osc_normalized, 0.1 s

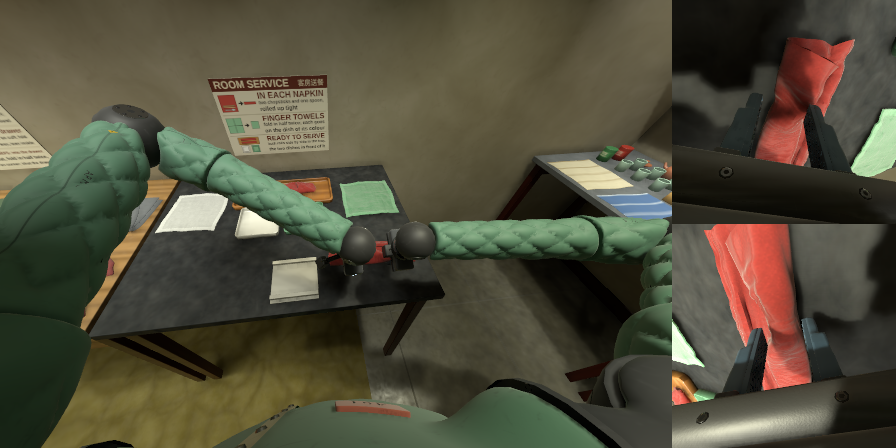R 540 -236 847, 45 -1 -89, -89 1 -45, 34. L 541 -99 848, 44 -1 -90, 90 -1 44, 40. Base. Head -7 46. Camera 142 -14 1436, 69 -8 -72, -12 -99 0

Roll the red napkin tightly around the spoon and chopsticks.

[-0.003, -0.008, 0.050, 0.000, 0.038, 0.001, 0.39, -0.003, 0.002, 0.051, -0.002, 0.041, 0.001, 0.28, 0.000, 0.000, 0.000, 0.000, 0.000]
